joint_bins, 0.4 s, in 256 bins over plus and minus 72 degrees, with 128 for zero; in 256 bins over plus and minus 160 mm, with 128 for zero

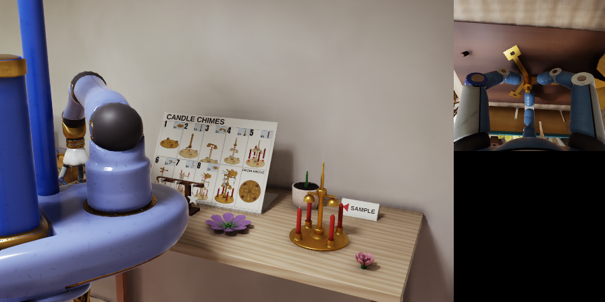R joints -82 77 3 43 -3 60 79, 136 628 21, 0 -1 -100, 100 9 0, 30, tips 0 -23 132, 20 11 132, -20 12 132. Torso joints 584. Base. Camera -286 -985 598, 52 81 -27, 85 -53 1

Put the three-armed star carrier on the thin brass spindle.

128 128 128 128 128 128 128 44 128 132 128 125 126 128 131 125 128 128 128 128 128
